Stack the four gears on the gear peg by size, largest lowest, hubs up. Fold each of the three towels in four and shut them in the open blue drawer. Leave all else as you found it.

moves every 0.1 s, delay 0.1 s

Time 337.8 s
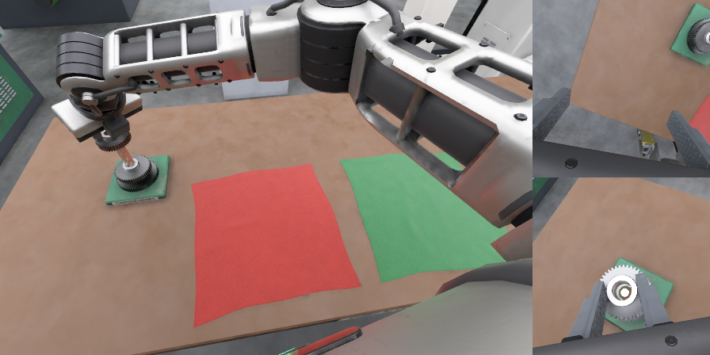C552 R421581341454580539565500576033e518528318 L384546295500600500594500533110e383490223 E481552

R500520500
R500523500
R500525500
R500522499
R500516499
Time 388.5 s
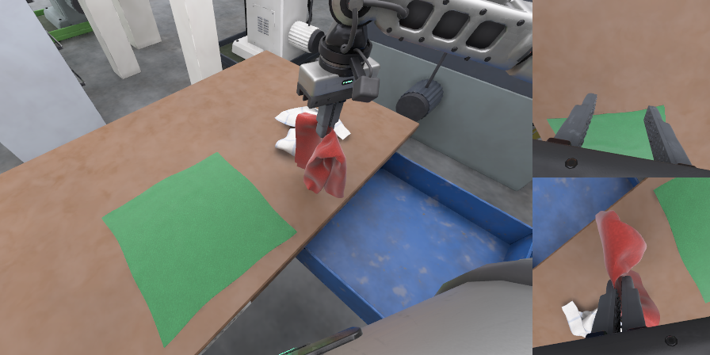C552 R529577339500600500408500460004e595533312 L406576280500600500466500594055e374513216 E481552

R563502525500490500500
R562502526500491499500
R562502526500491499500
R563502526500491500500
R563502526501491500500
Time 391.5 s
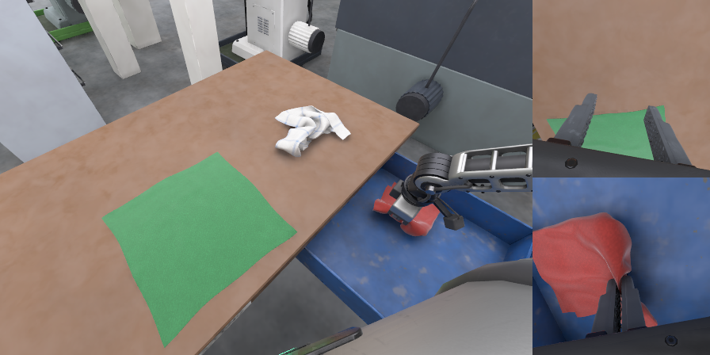C552 R584643330514598515431521431004e616539288 L406576280500600500466500594055e374513216 E481552

R493508493
R495505495500500500524
R498503498
hold
hold
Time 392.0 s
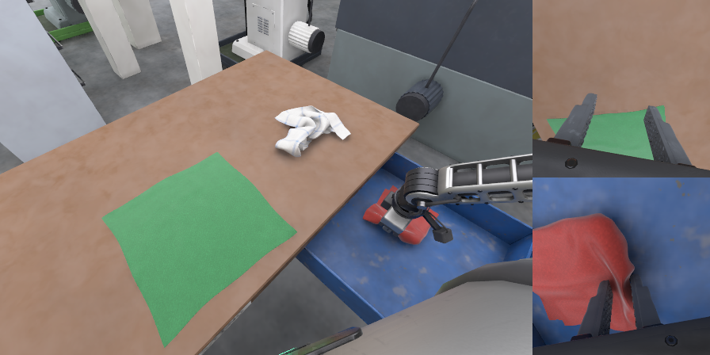C552 R581647326514598515431520431028e614542289 L406576280500600500466500594055e374513216 E481552

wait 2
R498499498
R494499494
R490497490
R488493488
R491482491499500500500
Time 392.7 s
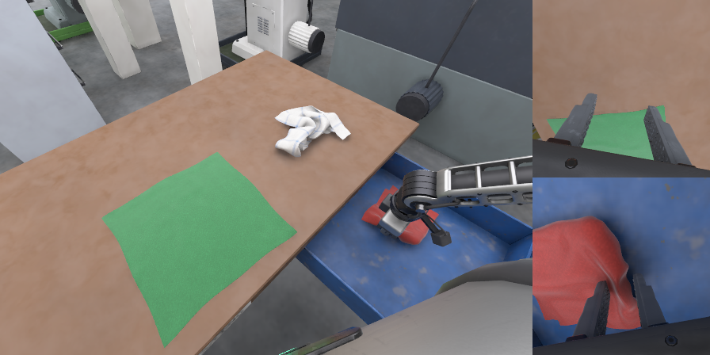C552 R578646324514598515431520431028e614542289 L406576280500600500466500594055e374513216 E481552

R495470494498500501500
R501457500496500504500
R504449506494499506500
R500447509493497507500 L503501500500499500500
R492451509492494508508 L506503501500498500500
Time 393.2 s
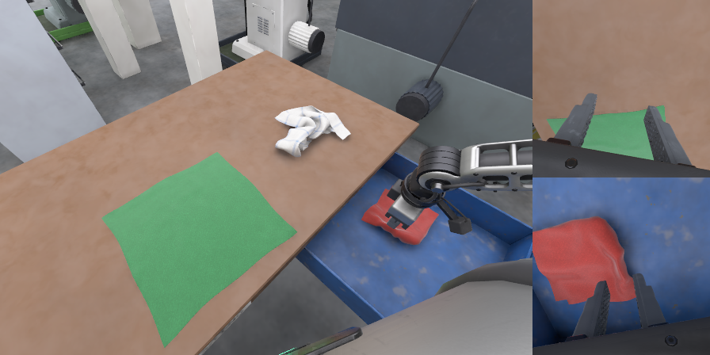C552 R577628322510599510431514429028e619532282 L406576280500600500466500594055e374513216 E481552

R478460509493489506500 L510506503500497500500
R464470508495484504514 L514508504500496500500
R450479506497480502500 L519510505500495500500
R441485505499477500508 L522511506500494500500
R437488505500475500500e470521544 L524511506500494500500
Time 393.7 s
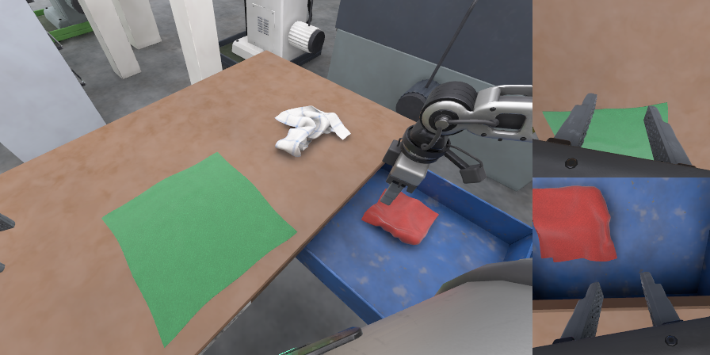C552 R562609326500600500448500414044e618532285 L412579281500600500460500592055e374511222 E481552

R436488505500474500504e464516546 L524512506500494500500
R436487505500475500500e457516545 L523512506500493499500
R436487505500475500500e452515542 L523512506501493499500
R436487505500475500500 L523512507501494500500
R436488505500475500500 L524512506500494500500
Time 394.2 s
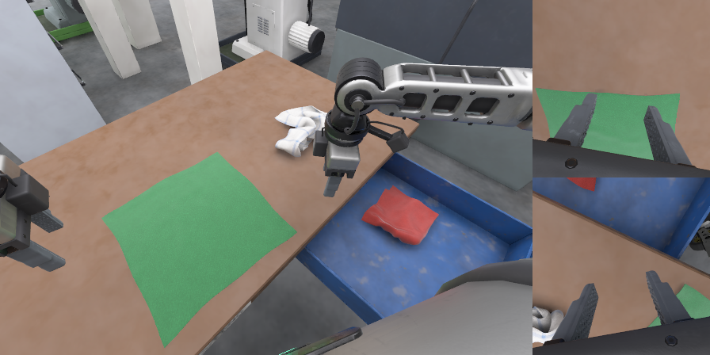C552 R528602328500600500493500400056e597541309 L425585285500600500449500586055e377509235 E481552

R436488504500475501500 L523512506500493500500e512497527
R439490504500475501500 L522513506500493500500
R447498504500475501500 L519518505500494500500
R456507503500475500500 L516524504501494499500
R469515502500477500500 L511527503501494499500
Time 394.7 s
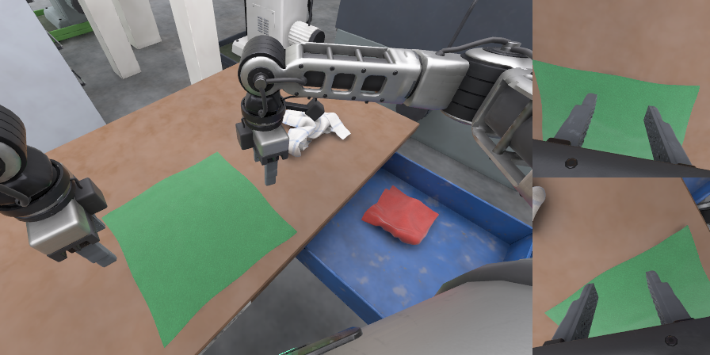C552 R496597330500600500539500408056e567544323 L437593288499600499440500580055e383509250 E481552

R480519501500480501500 L507526502500495500500
R491520501500486501500 L504522501500496500500
R498516500501491501500 L502517500
R500509500 L500509500
R500503500500499500500
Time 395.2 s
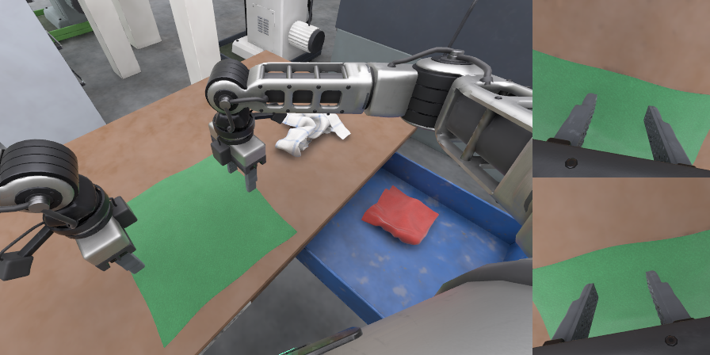C552 R486606331500600500566500425056e557547323 L440606289500600500433500574055e386516256 E481552

hold
hold
R500505501 L499505501
R499511501 L498511502
R498519502500501500500 L497518504
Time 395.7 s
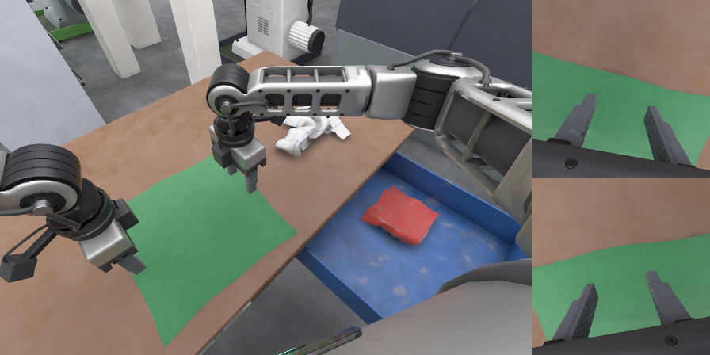C552 R486607331500600500567500426056e557548323 L440607289500600500433500574055e386517257 E481552

R498522503 L496522505500501500500
R499521503 L497521503e499519501
R499516502 L499517502
R499510501 L499511501
R500506500500500500491 L500506501500500500492
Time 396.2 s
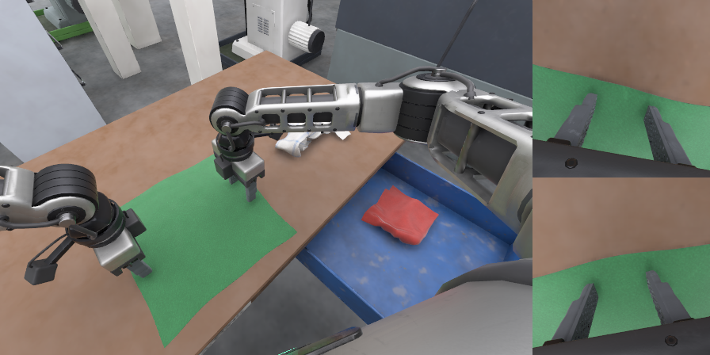C552 R485617332500600500566500425056e556552322 L439617291500600500434500575055e386525258 E481552

R500503500
R500503501500501500490 L499502501500500500490
R499502501 L499502501500500500490
L498502501500500500490
R499503501 L498502501500500500490
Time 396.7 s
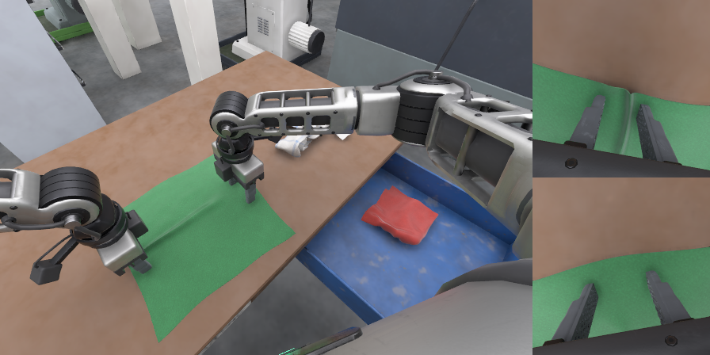C552 R484618333500600500566500425056e555553322 L438618292500600500434500575037e386526259 E481552

R500503502500500500490 L498502501500500500490
R500502502500500500490 L499502501500500500490
R500502502500500500490 L498502501500500500490
R499503502500500500490 L498502501500500500491
R499502501500500500490 L498502501500500500493
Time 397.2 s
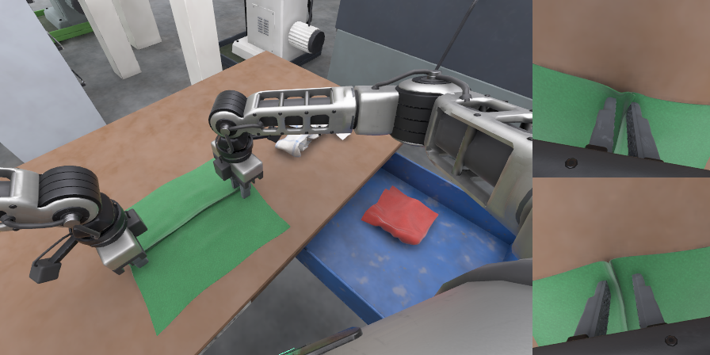C552 R484618333500600500566500425026e554553322 L438618292500600500434500575014e386526258 E481552

R499502501500500500490 L499502501
R500503501500500500492 L499503501
R500503502500500500492
R500503502499500500495 L498502501499500500495
hold
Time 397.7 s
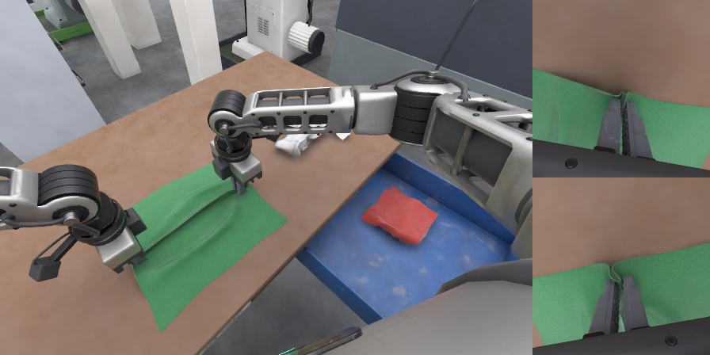C552 R483618334500600500566501425007e554553322 L437618293500600501434500575005e386526259 E481552

hold
hold
R500502501
R499498503 L498498502
R497492505 L496492504
R494482508 L493482507
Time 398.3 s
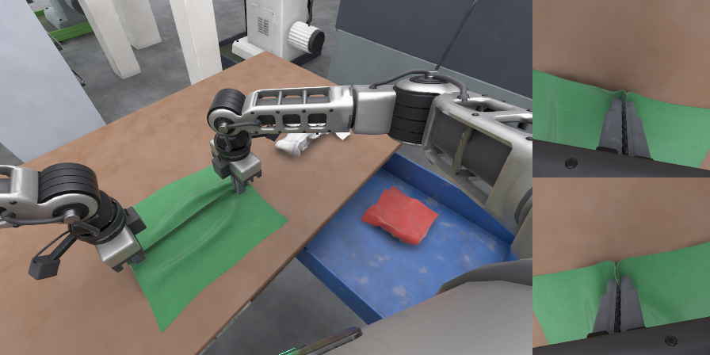C552 R483618334500600499566500425003e554552322 L437618293500600500434500575002e386526258 E481552

R491473511 L490473510
R487466515 L487466515
R484463519 L484463519
R481463522 L481463522
R479465525 L478465524
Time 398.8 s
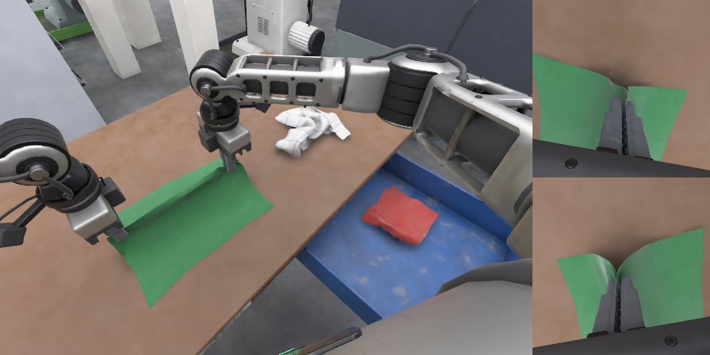C552 R477603341500600499566500425003e548545324 L431603300500600500434500575002e384518254 E481552

R477467527501500500500 L476467527
R476469528 L476469528
R479473526 L478473525e504488502
R482478522 L482478521
R487484516 L487484515
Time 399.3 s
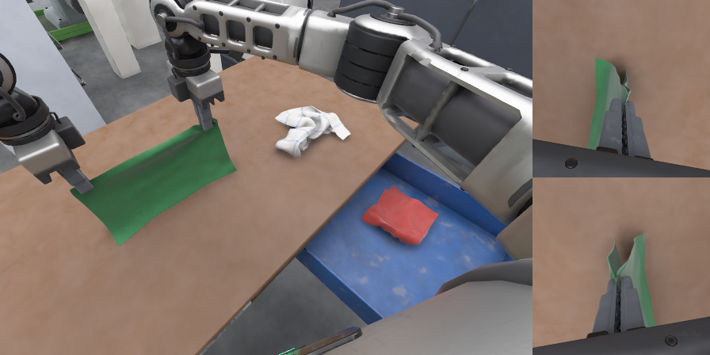C552 R465586354500600499566500425003e530534323 L419586313500600500434501575002e385512253 E481552

R492489510 L492490510
R496495505 L496495505
hold
hold
hold
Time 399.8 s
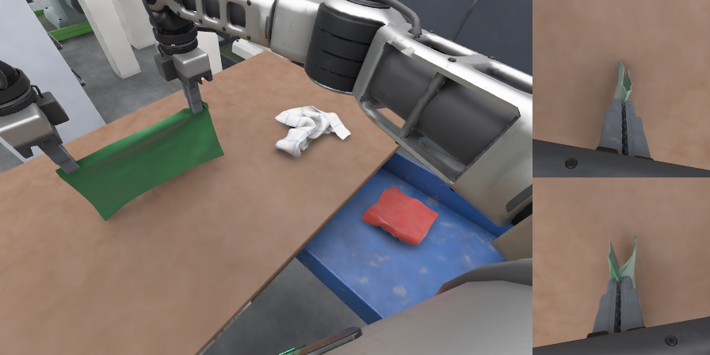C552 R461581359500600500566500425003e522530320 L415581318500600500434500575002e386510254 E481552

hold
hold
hold
hold
hold
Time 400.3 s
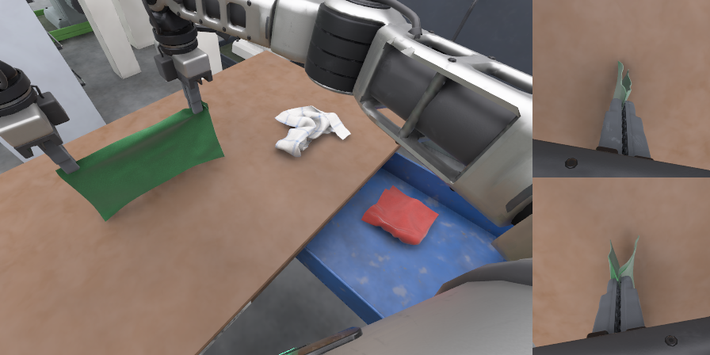C552 R461581359500600500566500425003e522530320 L415581318500600500434500575002e386510254 E481552

hold
hold
hold
R503502498 L502503497501500501500
R505506495501500501500 L505506494502500501500
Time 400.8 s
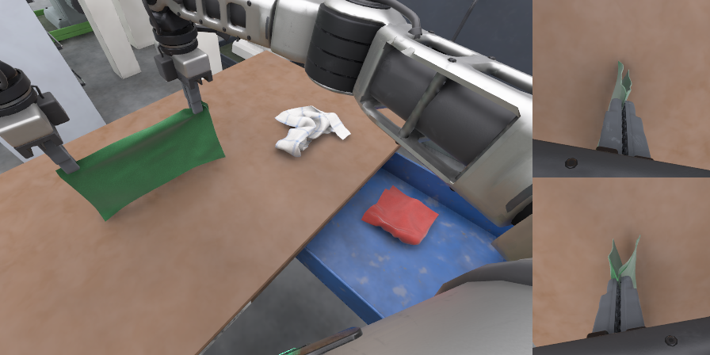C552 R461581359500600500566500425003e522530320 L415581318500600500434500575002e386510254 E481552

R510511490503500502500 L509511490502500502500
R513516485503500502500 L512516485503500503500
R517521481503500503500 L516521481504500503500
R519524478504500503500 L519523478504500503500
R521526476504500503500 L520525476503500503500
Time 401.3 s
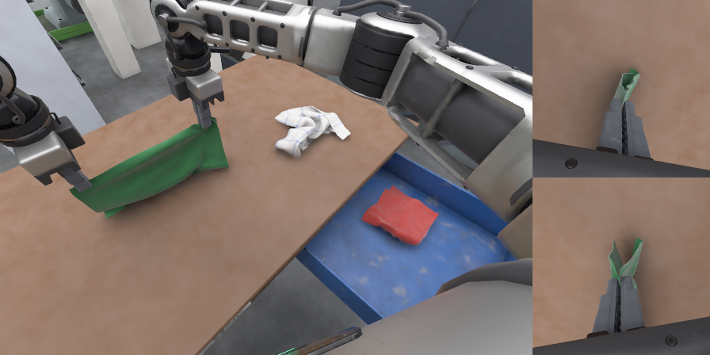C552 R467588353496600505566506425003e536536324 L421588312496600505434493575002e384512252 E481552

R521526476503500503500 L520526476503500503500
R520525477503500503500 L520526477503500503500
R519525478502500503500 L519525478503500502500e505507509
R518524479502500502500 L518524479502500502500
R517522480 L517522480
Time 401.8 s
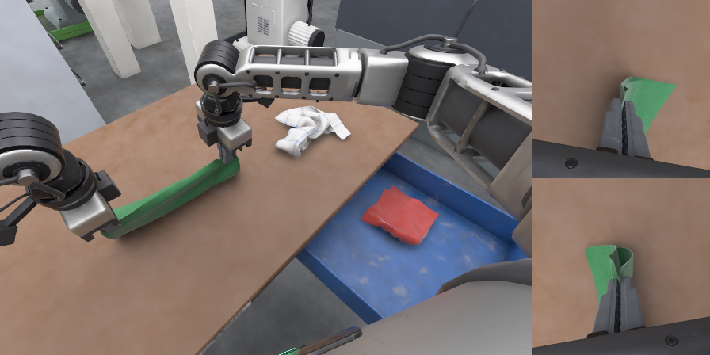C552 R478601340490599511565515426003e555544324 L431601299490599511435486574002e385515254 E481552

R516521481 L516521480501500501500
R516520483500500500500 L515520482
R514518485 L513517485
R511514487501500501500 L511514487
R508510491 L508510490
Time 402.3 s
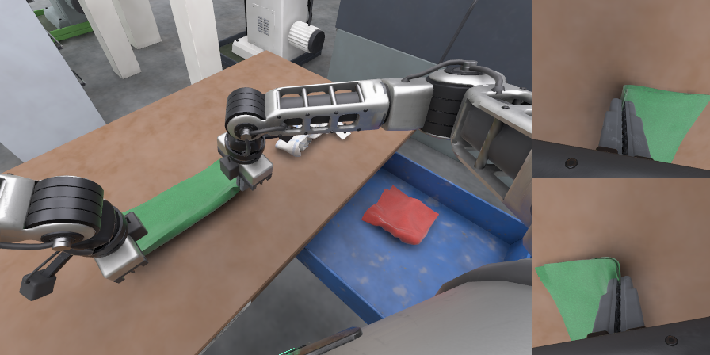C552 R486612331489599512565516426003e564550321 L440612290489599513435483574002e388522260 E481552

R505507494500500500526 L505507494501500500526
hold
L500501499
hold
R500500499
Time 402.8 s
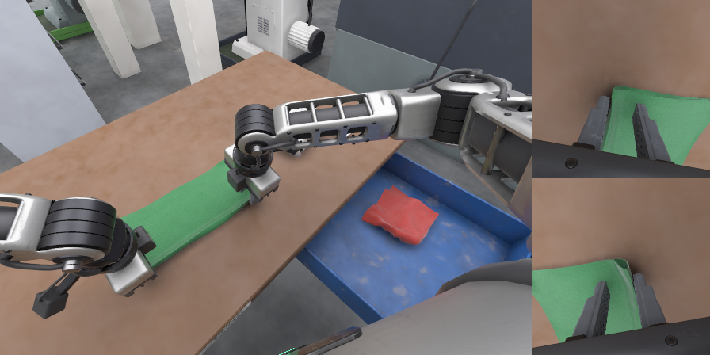C552 R489615328489599513565517426029e567551320 L442615287489598513435483574028e389525261 E481552

R502500497 L503500497
R506499494 L505499494
R508493491 L508494491
R508487489500501500503 L508487490499500500500
R503481491500505500500 L503476493498500499500e498482496
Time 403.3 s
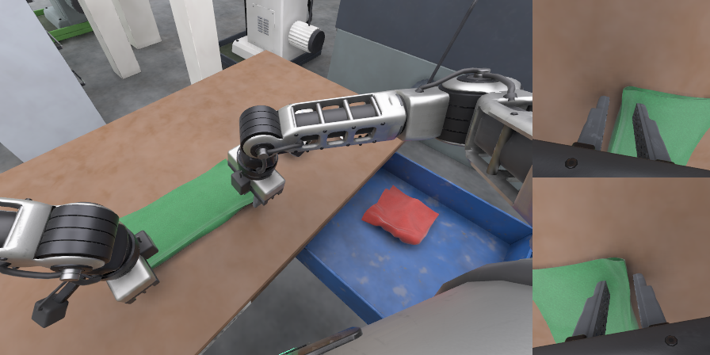C552 R491613325488598513565517426029e569551320 L445614284489598513435483574028e389525262 E481552

R496478493499510500511 L495466497498500498500
R487479495498516499500 L484458502496500497500
R480484496497522498512 L473453506494500496500
R476490497497526498500 L465454507493502495500
R474494497497528499510 L460458504493506495513
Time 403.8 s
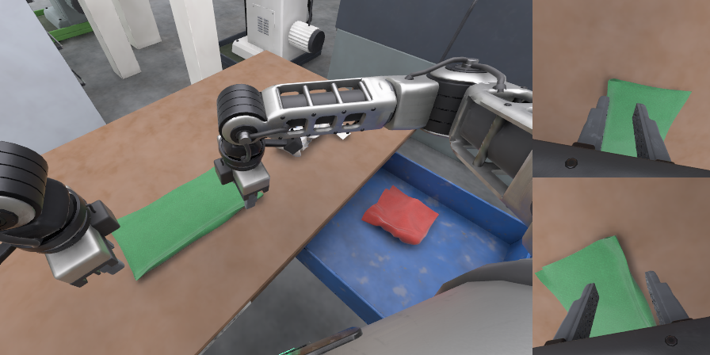C552 R486604322494599512542514410054e563549322 L437593284494600507434491575028e383513250 E481552

R474495496497528499500 L454466499495511496500
R474495495497528500500 L450473495497516497514
R473495495498528500500 L451481491498518499500e490505455
R473495495497529500500 L456487489499519501500
R474495496497529501500 L467492491499515501500
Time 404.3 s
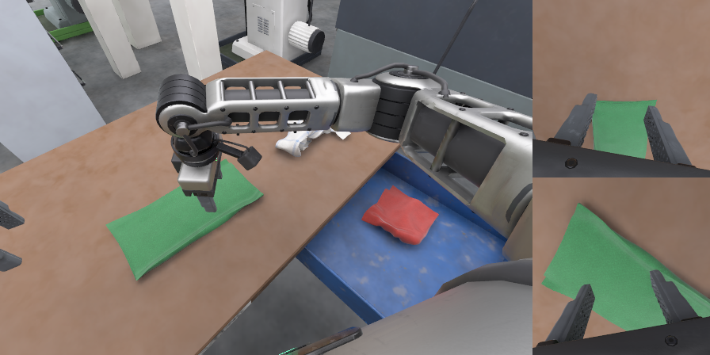C552 R472601319500600508491508401064e545551322 L413577282501600501455500589055e374512223 E481552

R474496496497529501500 L478496494500510501500
R476499496497528501500 L489498498500505501500
R480503496498528501500
R486509497498526502500 L500500500
R491513498498522502500
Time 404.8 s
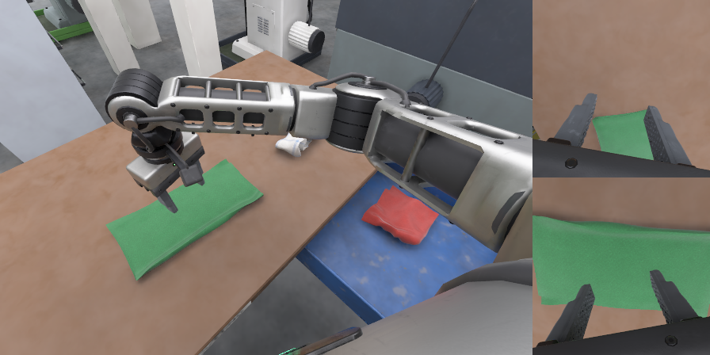C552 R459601317502600502441503419064e531553318 L404576280500600500467500594055e373515215 E481552

R495513499499516501500
R498510500500511501500
R500506500
R501502500500502500500 L500500500
hold
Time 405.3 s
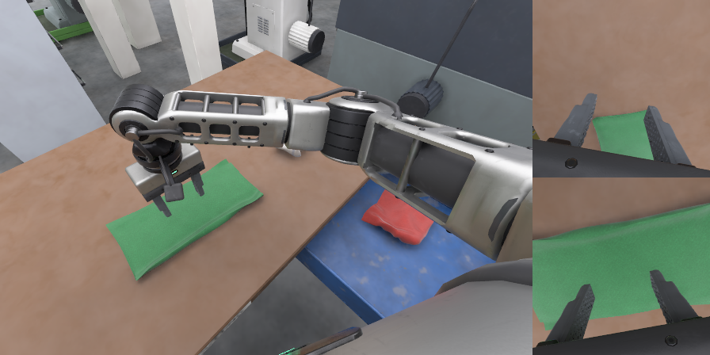C552 R457606317500600500425500434064e529557316 L404576279500600500467500594055e373515215 E481552

hold
R500505501
R500511502
R500519502500502500500
R500523503
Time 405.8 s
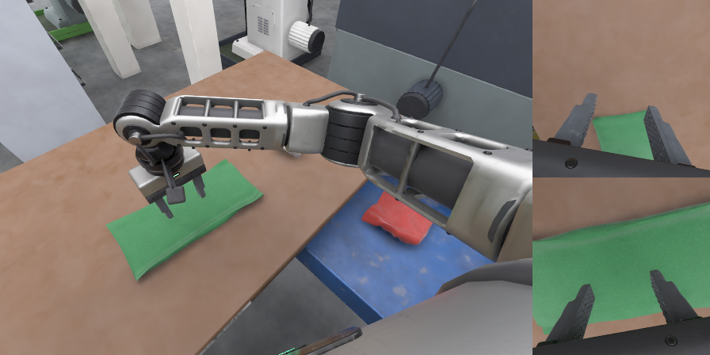C552 R458609317500600500424500435064e529557316 L404576279500600500467500594055e373515215 E481552

R500522503500502501500
R500517501
R501511501
R500506500500500500489
hold
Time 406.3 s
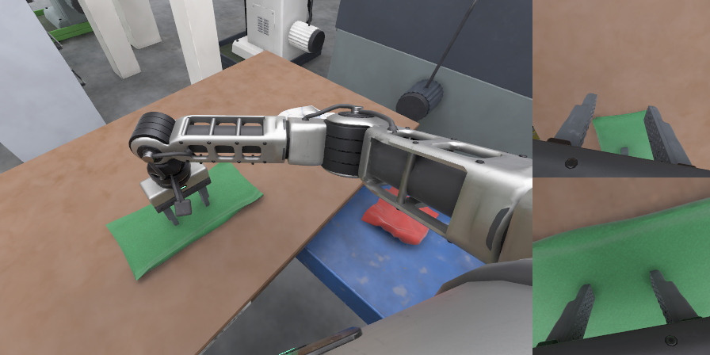C552 R458618318500600500423500437064e530561314 L404576279500600500467500594055e373515215 E481552

R499502501500500500490
R499502501500500500490
R499502501500500500490
R499502501500500500490
R499502502500500500490
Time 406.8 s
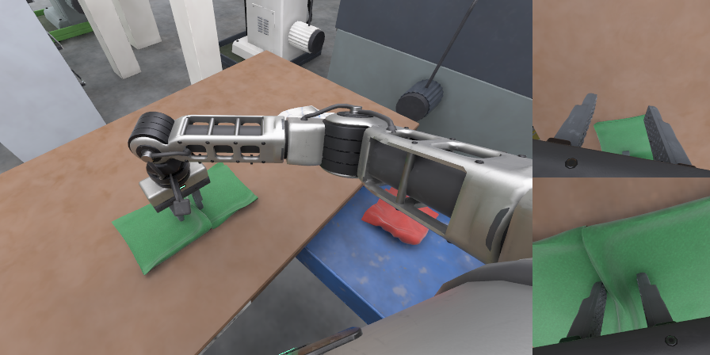C552 R457618318500600500423500437034e529561314 L404576279500600500467500594055e373515215 E481552

R499502502500500500490
R500502501500500500490
R500502501500500500490
R499502501500500500492
R499502502500500499493
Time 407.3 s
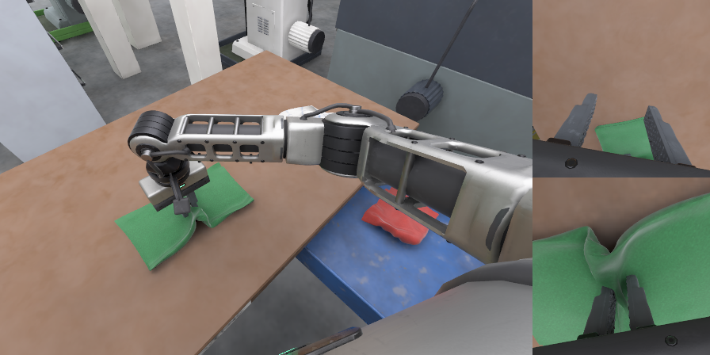C552 R457618319499600500423500437008e529561314 L404576279500600500467500594055e373515215 E481552

hold
R499502501
hold
hold
R500502501
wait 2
R500497500
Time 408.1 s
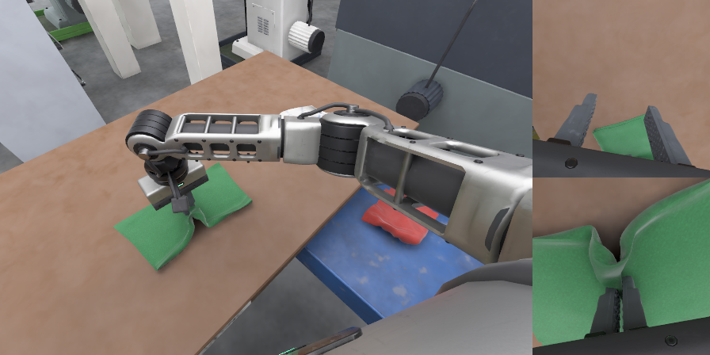C552 R456618319500600500423500436006e528561314 L404576279500600500467500594055e373515215 E481552

R500490500
R500478500500500501495
R501467499
R502459498
R501453498
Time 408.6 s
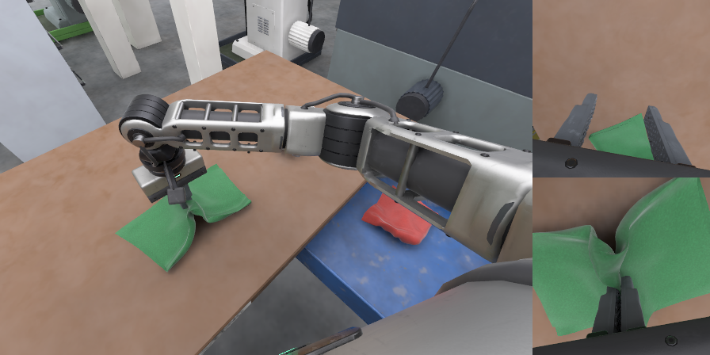C552 R457609319499600500423500437003e529557316 L404576279500600500467500594055e373515215 E481552

R501451499
R501452498e498465511
R502457498e501458512
R502464499e501460509
R501474499
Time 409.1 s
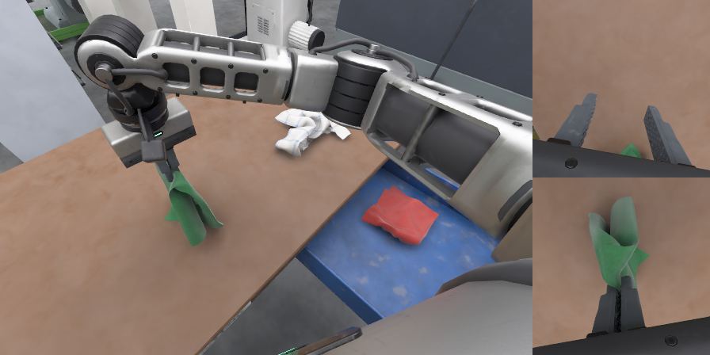C552 R457584318499600501423500436003e529542321 L404576279500600500467500594055e373515215 E481552

R500483499
R500492499
hold
hold
hold
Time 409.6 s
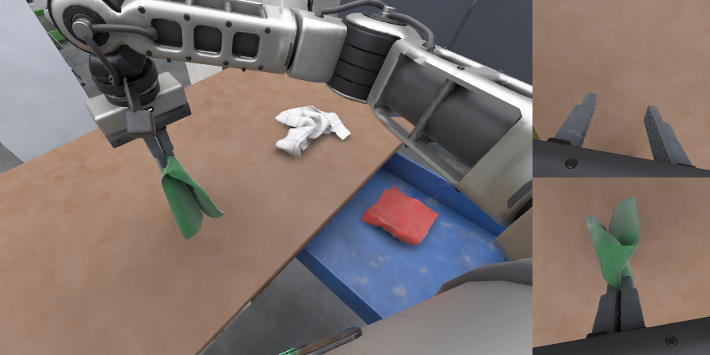C552 R458576318500600500423500437003e529535322 L404576279500600500467500594055e373515215 E481552

hold
hold
hold
hold
hold
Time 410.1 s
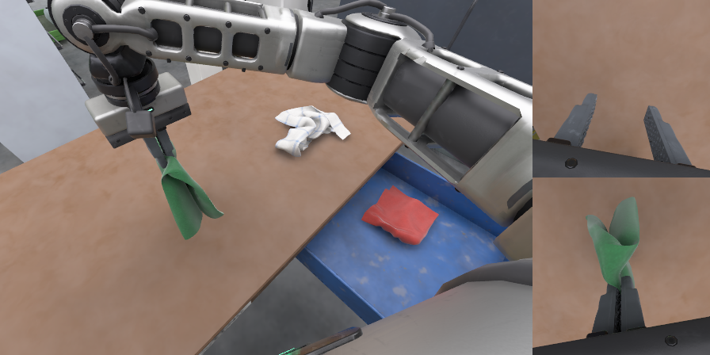C552 R458576318500600500423500436003e529535322 L404576279500600500467500594055e373515215 E481552

R506500502e508493503
R514500503e514490505
R526500505e526494507
R536501507499499500500
R549502510
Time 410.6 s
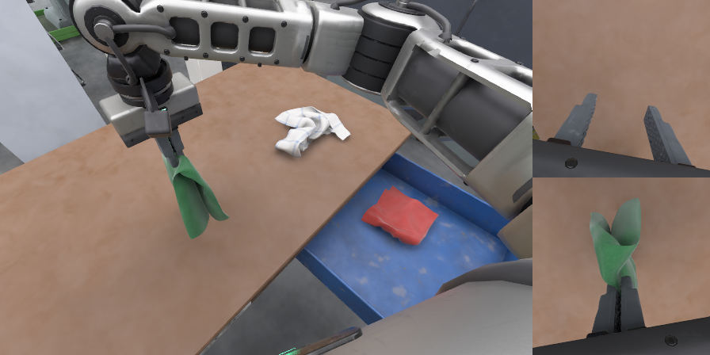C552 R464577319499600501423500436003e535532324 L404576279500600500467500594055e373515215 E481552

R557501511500498499500
R563502512500498499500
R566502513500498499500
R568502513
R568502513499498500500
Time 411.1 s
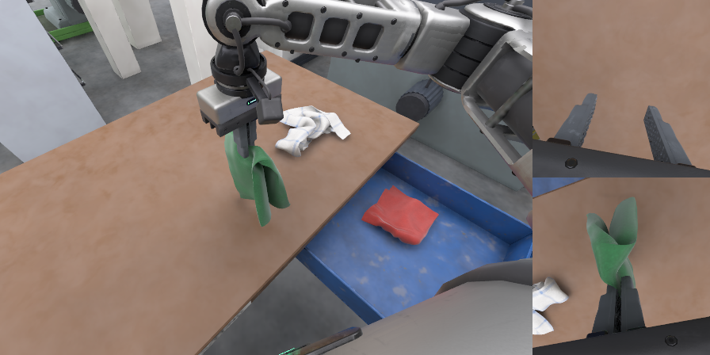C552 R494577325500600500425500434003e566534325 L404576279500600500467500594055e373515215 E481552

R567502513
R567502513500498499500
R567502512500498499500
R567502513
R567502513500499500500
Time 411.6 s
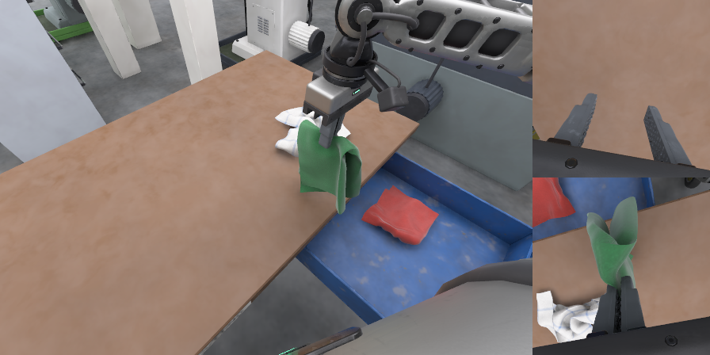C552 R530578333500600500427500432003e598533309 L404576279500600500467500594055e373515215 E481552

R566502513500498500500
R565503512500498499500
R562506510
R555513504500499500500
R547520499500499500500
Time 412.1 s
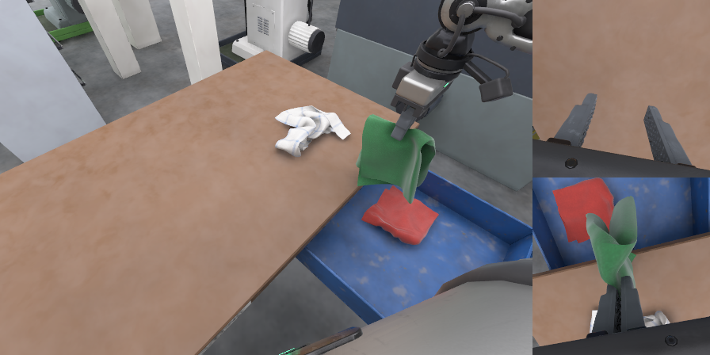C552 R565580339500600500429500430003e616529289 L404576279500600500467500594055e373515215 E481552

R537529492
R526536486501499499500
R514541481
R504542478502500498500
R496541477502500497500
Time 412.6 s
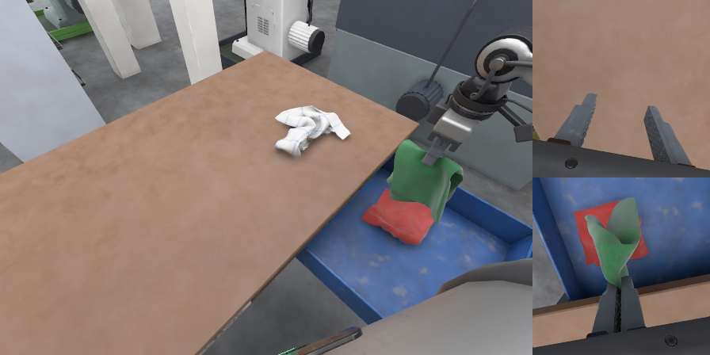C552 R583597334500600500430501429003e622525276 L404576279500600500467500594055e373515215 E481552

R490538477503500497500
R484534478504500497500
R480531478504500496500
R478529478504500496500
R477528478504500496500
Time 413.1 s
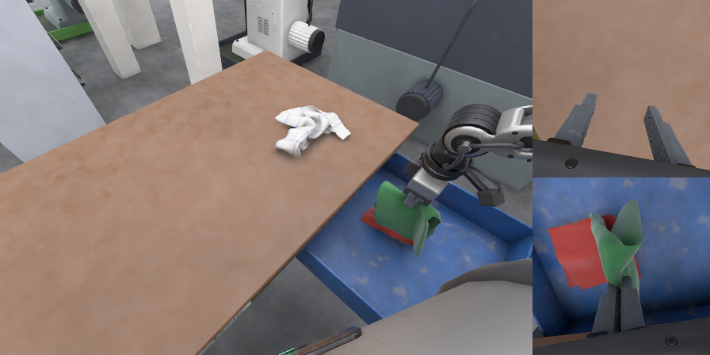C552 R577617322507600506430509429003e621527278 L404576279500600500467500594055e373515215 E481552

R478527478504500496500
R479526478504500496500
R479525479503500497500
R480524480502500498500e486522519
R481522481
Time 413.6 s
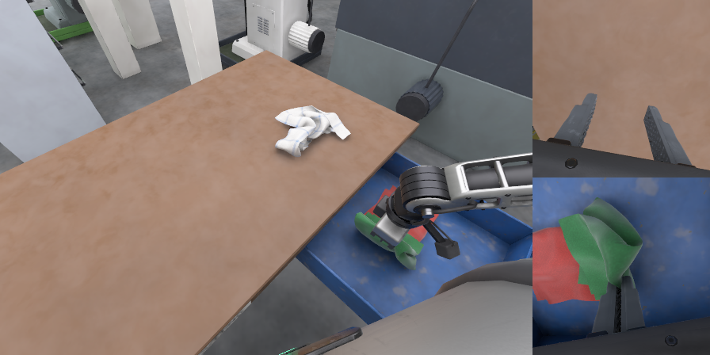C552 R565631310513598513431519430003e616538287 L404576279500600500467500594055e373515215 E481552

R481520483501500499500
R483520482
R484519484
R486516487
R489512489
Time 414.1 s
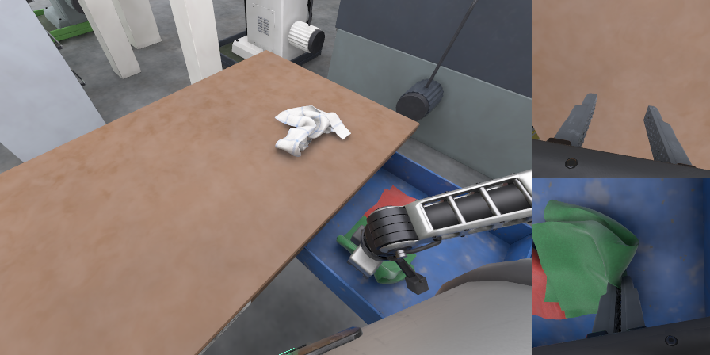C552 R556642301515598514431521431003e608550294 L404576279500600500467500594055e373515215 E481552

R493508492
R495505495500500500525
R498503497
hold
hold
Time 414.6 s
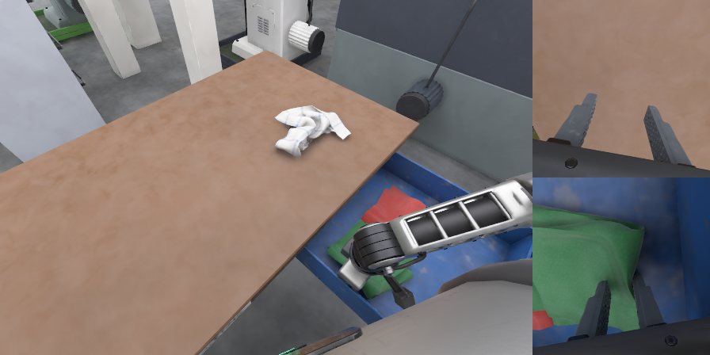C552 R552647297515598514431521431028e605555295 L404576279500600500467500594055e373515215 E481552

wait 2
R497499498
R493499494
R489495490
R488489488
R493477493499499501500
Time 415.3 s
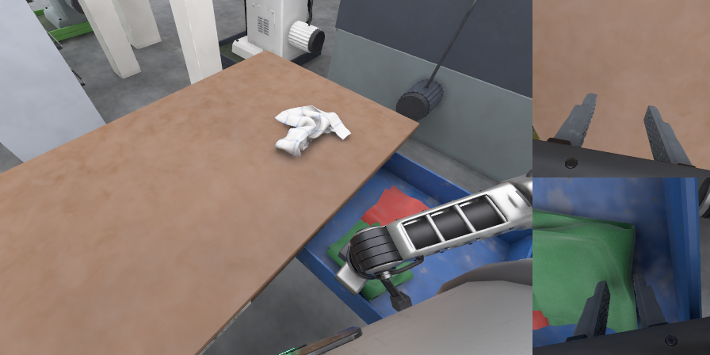C552 R549646294515598514431521431028e604557296 L404576279500600500467500594055e373515215 E481552

R501466501498500502500
R512456512496500504500
R520452520494500506500
R521452529492497506500
R517455535491494505503
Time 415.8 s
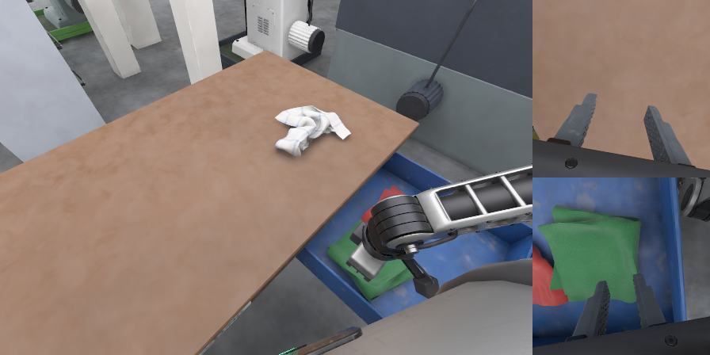C552 R552627297509599509430513430028e613542291 L404576279500600500467500594055e373515215 E481552

R506463539492489502500
R496472541494484498504
R484481543495479495500
R477486545495476492503e467513545
R474488546496474491500e460510547
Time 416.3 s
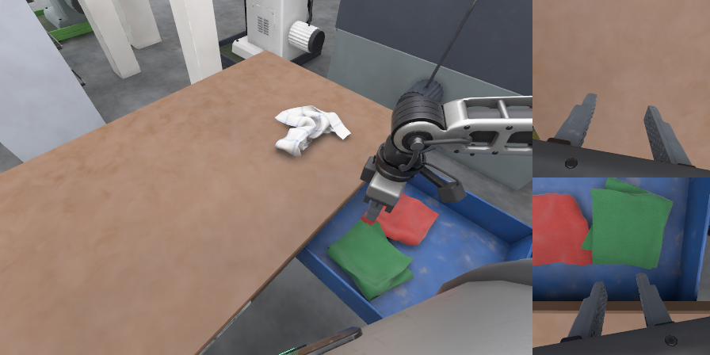C552 R553609318508600498449502414035e613536293 L404576279500600500467500594055e373515215 E481552

R473488547497473491500
R473488546498473490500
R474487548499473490500
R474487548500474491500
R473488549502474491503
